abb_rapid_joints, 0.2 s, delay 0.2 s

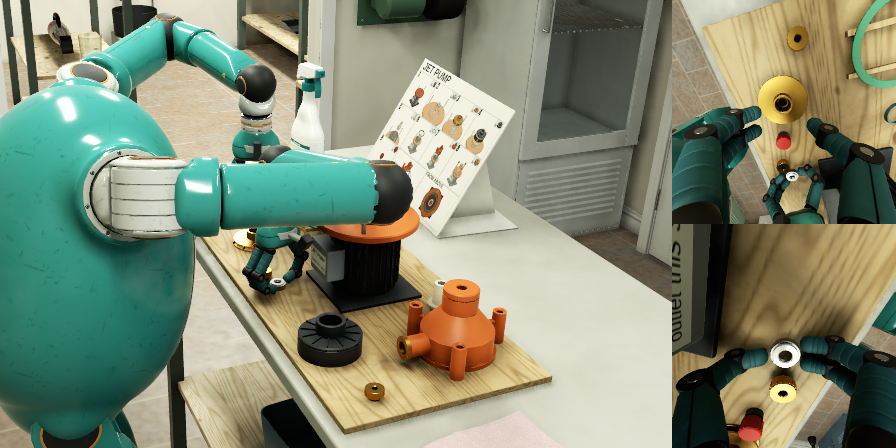R joints 94 32 -85 116 82 -79 -98, 315 9 12, 0 0 -100, -93 -37 0, 31, tips 0 -24 130, 12 24 131, -12 23 131. L joints 89 73 -72 132 -85 85 61, 340 192 104, 0 0 -100, 96 -29 0, 50, tips 0 34 146, 12 -33 147, -12 -33 147. Torso joints 474. Base. Camera -228 -1359 813, 39 82 -42, 91 -42 4
T_ROB_R: MoveAbsJ [93.7,32.0,-85.0,115.9,82.0,-79.4,-98.1], vmax, fine, tool0;
T_ROB_R: g_MoveTo 30.8;
T_ROB_R: Set_thumb [0.0,-24.4,129.9];
T_ROB_R: Set_index [11.5,23.5,130.8];
T_ROB_R: Set_middle [-11.5,23.5,130.8];
T_ROB_L: MoveAbsJ [88.9,73.1,-71.6,131.8,-85.1,84.5,61.2], vmax, fine, tool0;
T_ROB_L: g_MoveTo 49.8;
T_ROB_L: Set_thumb [0.0,34.3,145.7];
T_ROB_L: Set_index [11.5,-32.6,146.8];
T_ROB_L: Set_middle [-11.5,-32.6,146.8];
Set_torso [473.6];
Set_base [0.0,0.0,0.0];

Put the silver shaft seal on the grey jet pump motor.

T_ROB_R: MoveAbsJ [93.8,32.0,-85.0,115.9,81.9,-79.3,-98.5], vmax, fine, tool0;
T_ROB_R: g_MoveTo 19.8;
T_ROB_R: Set_thumb [0.0,-20.5,130.0];
T_ROB_R: Set_index [11.5,16.2,130.8];
T_ROB_R: Set_middle [-11.5,16.0,130.8];
T_ROB_L: MoveAbsJ [88.9,73.1,-71.6,131.9,-85.1,84.5,61.3], vmax, fine, tool0;
T_ROB_L: g_MoveTo 50.0;
T_ROB_L: Set_thumb [0.0,34.1,146.0];
T_ROB_L: Set_index [11.5,-33.0,146.8];
T_ROB_L: Set_middle [-11.5,-33.0,146.8];
